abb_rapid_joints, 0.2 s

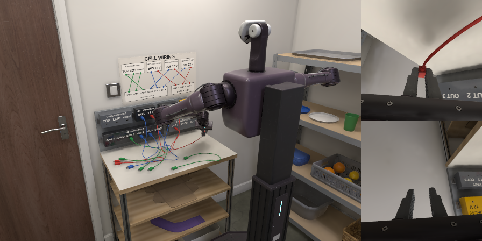R joints 78 102 -100 126 -19 -15 89, 486 -365 212, 75 15 -65, -19 98 0, 26. L joints 60 27 -89 95 -30 -36 88, 535 -63 89, 51 -43 -75, 65 76 1, 12. Torso joints 787. Base. Camera -778 851 792, 81 -45 -36, -49 -87 -2
T_ROB_R: MoveAbsJ [77.8,102.3,-100.3,126.1,-19.1,-14.9,88.5], vmax, fine, tool0;
T_ROB_R: g_MoveTo 25.6;
T_ROB_L: MoveAbsJ [60.3,27.0,-89.1,94.6,-30.3,-36.1,87.7], vmax, fine, tool0;
T_ROB_L: g_MoveTo 11.8;
Set_torso [786.7];
Set_base [0.0,0.0,0.0];

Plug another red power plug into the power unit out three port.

T_ROB_R: MoveAbsJ [77.9,102.4,-100.1,126.2,-19.3,-14.9,88.6], vmax, fine, tool0;
T_ROB_L: MoveAbsJ [58.8,23.0,-86.8,92.4,-32.2,-44.5,94.6], vmax, fine, tool0;
T_ROB_L: g_MoveTo 0.0;
Set_base [-0.1,0.0,0.0];
